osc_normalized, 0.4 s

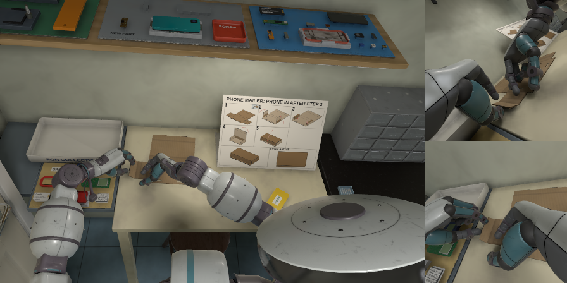R 646 360 26, -16 70 -69, 98 4 -19, 20, tips 21 30 153, 22 87 155, 9 54 93. L 688 427 32, 42 -39 -82, -60 56 -57, 8, tips 22 -38 153, 24 -78 155, 9 -54 93. Base. Camera -101 236 1122, 65 -10 -75, -2 -99 11

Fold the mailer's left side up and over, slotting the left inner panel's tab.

[-0.002, -0.004, -0.041, 0.000, 0.000, 0.000, 0.66, 0.000, 0.000, 0.000, 0.000, 0.000, 0.000, 0.000, 0.000, 0.000, 0.002, -0.003, 0.002, 0.000, 0.000, 0.000, 0.87, 0.000, 0.000, 0.000, 0.000, 0.000, 0.000, 0.000, 0.000, 0.000, 0.000, 0.000, 0.000]
